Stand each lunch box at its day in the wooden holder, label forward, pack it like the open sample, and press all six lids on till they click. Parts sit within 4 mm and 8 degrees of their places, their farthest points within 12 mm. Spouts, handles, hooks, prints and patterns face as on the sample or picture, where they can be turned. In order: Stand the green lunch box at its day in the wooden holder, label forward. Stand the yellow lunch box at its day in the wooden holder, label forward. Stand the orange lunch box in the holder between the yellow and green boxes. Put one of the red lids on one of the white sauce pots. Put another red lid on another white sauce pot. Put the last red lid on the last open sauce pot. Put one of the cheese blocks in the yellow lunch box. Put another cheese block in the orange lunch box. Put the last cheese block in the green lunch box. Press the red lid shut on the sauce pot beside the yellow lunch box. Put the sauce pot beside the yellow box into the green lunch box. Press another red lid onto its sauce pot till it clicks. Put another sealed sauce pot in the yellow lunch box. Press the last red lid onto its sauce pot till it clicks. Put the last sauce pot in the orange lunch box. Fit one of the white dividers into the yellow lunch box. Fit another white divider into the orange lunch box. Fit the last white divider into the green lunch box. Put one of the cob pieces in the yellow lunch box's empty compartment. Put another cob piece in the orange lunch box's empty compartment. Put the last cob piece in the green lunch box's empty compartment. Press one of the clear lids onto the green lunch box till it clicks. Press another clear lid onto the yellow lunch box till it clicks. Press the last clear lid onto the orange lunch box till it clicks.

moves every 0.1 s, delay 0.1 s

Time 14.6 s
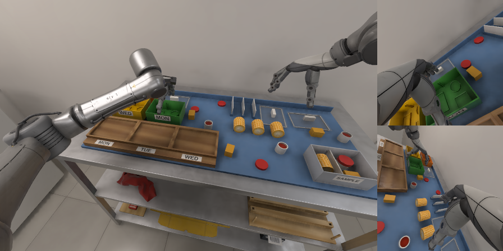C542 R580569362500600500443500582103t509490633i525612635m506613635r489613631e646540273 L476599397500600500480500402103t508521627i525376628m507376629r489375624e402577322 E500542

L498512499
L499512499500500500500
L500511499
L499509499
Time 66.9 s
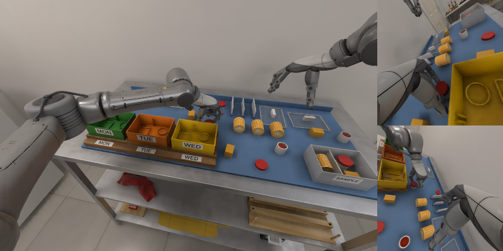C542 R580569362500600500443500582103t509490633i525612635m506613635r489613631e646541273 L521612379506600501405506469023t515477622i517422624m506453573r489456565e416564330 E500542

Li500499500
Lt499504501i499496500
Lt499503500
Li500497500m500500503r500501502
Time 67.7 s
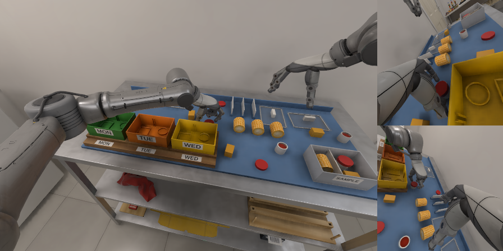C542 R580569362500600500443500582103t509490633i525612635m506613635r489613631e646540273 L521613379506600501405506469030t514481622i517417624m506453578r489457569e416564330 E500542

hold
R505496499 L499490499
R514494500 L500480498t500501501i500499501
R526495501 L502469495
R536498502 L506463491e505478504
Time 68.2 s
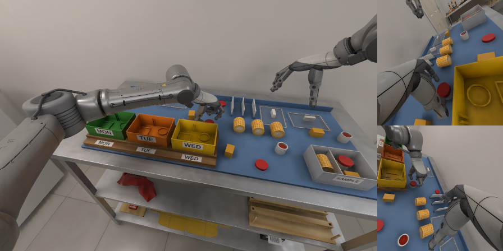C542 R583568362500600500443500582103t509490633i525612635m506613635r489613631e647540271 L521609379506600501405506469030t514482623i517417624m506453580r489456571e416562330 E500542

R541499502 L516465480e508478504
R540499502 L526475468499500501500m500500501
R530502501 L532491461499500502500
R519504501 L534504460
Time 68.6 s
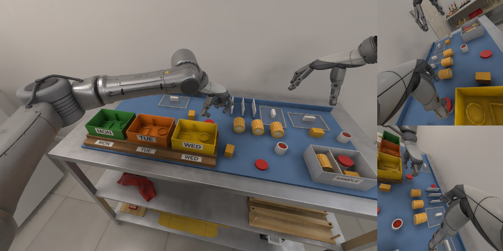C542 R600568364500600500443500582103t509490633i525612635m506613635r489613631e648537265 L528595371505600501405505469031t514482623i517416625m506453580r489456571e419554332 E500542

R508503500 L535510459500500501500
L535511458
L535510457500500501500
R499498499500501500500 L535510458500500501500
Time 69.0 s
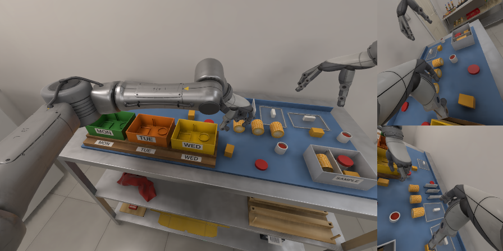C542 R605570364500600500443500582103t509490633i525612635m506613635r489613631e649537263 L543599353503600500405503469031t514482623i517416625m506453581r489456571e430556333 E500542

L534511460500500501500
R499499499500500500500 L531514463500500501500
L523518472
L514522482
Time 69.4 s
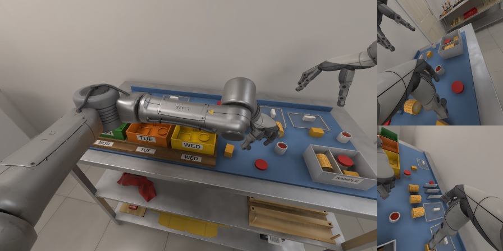C542 R605570365500600500443500582103t509490633i525612635m506613635r489613631e648537264 L558604336500600500405500469031t514482623i517416625m506453581r489456571e445560334 E500542

L506521490e510514497
L502516495e504509498
L499508498
L499502499
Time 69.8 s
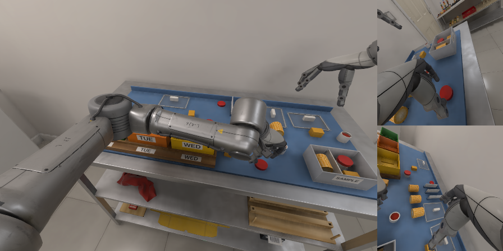C542 R605570365500600500443500582103t509490633i525612635m506613635r489613631e648537264 L562613331500600500405500469031t514482623i517416625m506453581r489456571e449566332 E500542

hold
hold
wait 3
R497499499
hold
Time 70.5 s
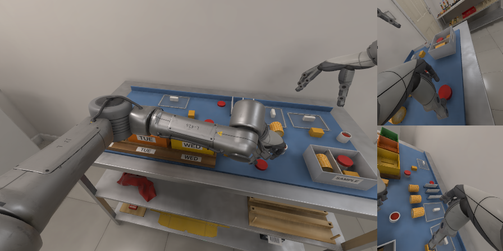C542 R605570365500600500443500582103t509490633i525612635m506613635r489613631e648537264 L562614331501600500405501469031t514482623i517416625m506453581r489456571e449567332 E500542

hold
hold
L498503499
L497508499500500501500
L498510499
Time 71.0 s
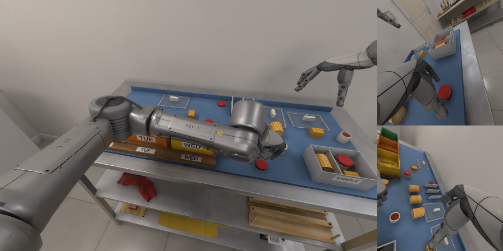C542 R605570365500600500443500582103t509490633i525612635m506613635r489613631e648537264 L562614332501600500405501469031t514482623i517416625m506453581r489456571e449567332 E500542

L499509499
L499506499
L499504499
hold
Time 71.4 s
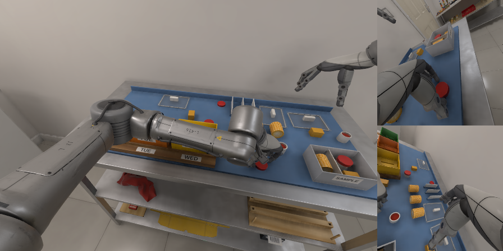C542 R605570365500600500443500582103t509490633i525612635m506613635r489613631e648537264 L562618332500600500405500469031t514482623i517416625m506453581r489456571e449570332 E500542

hold
L499501499
hold
Li499499501
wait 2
Lt501497499i501503499
Lt501493499i501507499
Lt501490499i501510499
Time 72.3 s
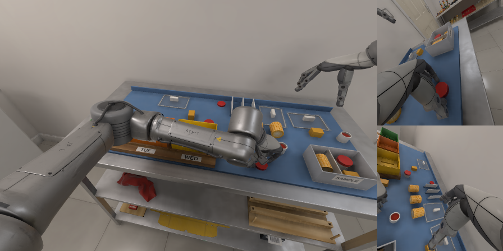C542 R605570365500600500443500582103t509490633i525612635m506613635r489613631e648537264 L562619332500600500405500469031t514482623i516417624m506453581r489456571e449570332 E500542

Lt500501500i500501500
R498498498 Lt499500499i500502499m500500498r500500499
Lt500498499i501503499m500500496r500500497
Lt500495499i501505499
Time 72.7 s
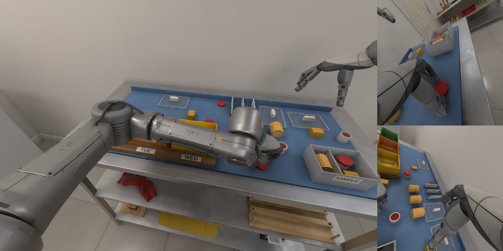C542 R605570365500600500443500582103t509490633i525612635m506613635r489613631e648537264 L562619332500600500405500469025t515478622i517421623m506453580r489456571e449570332 E500542

Lm500500497r500500497
Lt500496499i500505499m500500497r500500497
Lm500500497r500500497
Lm501500497r500499497
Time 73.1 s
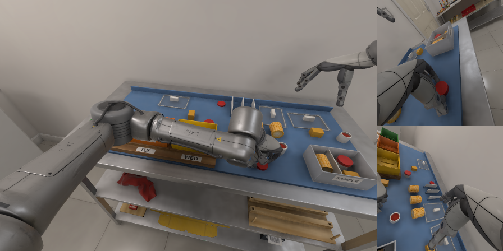C542 R605570364500600500443500582103t509490633i525612635m506613635r489613631e648537264 L562619332500600500405500469022t515476622i517423623m506453575r489456567e449570332 E500542

L500495499t500496500m501500497r500499497
L501488500t500496500m500500497
L508482506500500499500t500496500m500499497r500499498
L519480514501500497500
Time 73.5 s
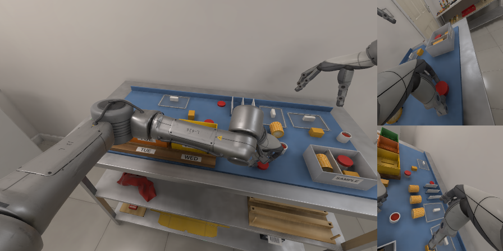C542 R605570364500600500443500582103t509490633i525612635m506613635r489613631e648537264 L562617332500600500405500469022t515476622i517423623m507453571r489455563e449569332 E500542

L529480520501500495500
L534480524501500495500
L533483523502500495500
L528487520502500495500
